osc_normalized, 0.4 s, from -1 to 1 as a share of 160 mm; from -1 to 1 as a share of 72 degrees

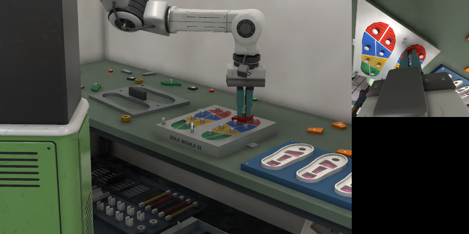R 432 -430 57, 0 0 -100, -2 -100 0, 10. Base. Camera -972 -242 531, 94 -1 -33, 0 -100 1

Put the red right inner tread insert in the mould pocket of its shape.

[0.006, 0.002, -0.055, 0.000, 0.000, 0.000, 1.00, 0.000, 0.000, 0.000]
